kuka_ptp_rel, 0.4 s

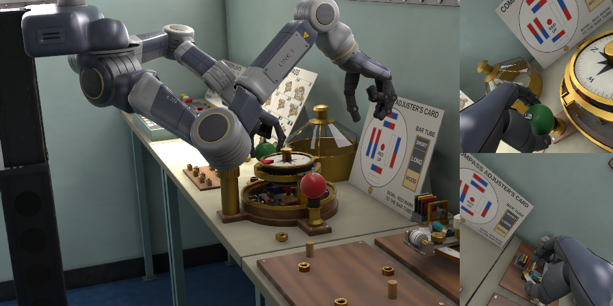R joints 53 75 -44 81 54 -94 8, 574 -373 285, 0 -1 -100, 100 0 0, 34, tips 15 22 124, 24 71 125, 6 72 125, -10 40 66, -21 39 59. L joints 27 90 -104 105 48 -73 89, 496 62 110, -1 1 -100, -100 -1 1, 50, tips 15 -12 125, 24 -77 126, 7 -77 126, -11 -43 56, -22 -42 51. Torso joints 615. Base. Camera -53 -1599 588, 25 93 -26, 96 -28 -6

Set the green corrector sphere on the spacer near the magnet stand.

R: PTP_REL {A1 -0.05, A2 0.01, A3 -0.02, A4 -0.11, A5 -0.02, A6 0.05, A7 -0.03}
R: GRIP(34.2)
L: PTP_REL {A1 -0.11, A2 -0.07, A3 -0.03, A4 -0.20, A5 -0.01, A6 0.07, A7 -0.06}
L: GRIP(54.7)
L: SET_thumb({thumb_x -1.7, thumb_y 29.5, thumb_z 4.5})
L: SET_index({index_x 1.6, index_y -17.6, index_z 2.5})
L: SET_middle({middle_x 0.8, middle_y -17.1, middle_z 3.8})
